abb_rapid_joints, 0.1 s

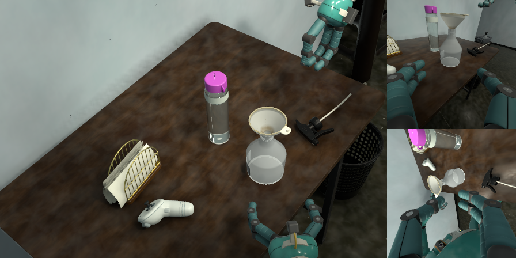R joints -12 58 76 132 -65 94 -19, 289 -402 237, 47 47 -75, -60 -46 -66, 26, tips 0 -22 145, 12 21 147, -12 21 147. L joints 80 48 -80 116 -146 1 -64, 384 -129 84, 4 -98 -21, -100 -4 1, 100, tips 0 59 145, 12 -58 146, -12 -58 146. Torso joints 390. Camera 512 430 963, 4 -67 -74, -100 3 -8
T_ROB_R: MoveAbsJ [-12.1,58.1,75.8,131.6,-65.1,94.1,-18.7], vmax, fine, tool0;
T_ROB_R: g_MoveTo 25.9;
T_ROB_R: Set_thumb [0.0,-21.9,145.0];
T_ROB_R: Set_index [11.5,21.1,146.5];
T_ROB_R: Set_middle [-11.5,21.1,146.6];
T_ROB_L: MoveAbsJ [79.6,48.4,-80.1,115.7,-145.6,0.9,-63.9], vmax, fine, tool0;
T_ROB_L: g_MoveTo 99.8;
T_ROB_L: Set_thumb [0.0,58.7,145.4];
T_ROB_L: Set_index [11.5,-58.2,146.2];
T_ROB_L: Set_middle [-11.5,-58.1,146.3];
Set_torso [390.4];

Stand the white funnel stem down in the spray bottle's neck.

Stop;
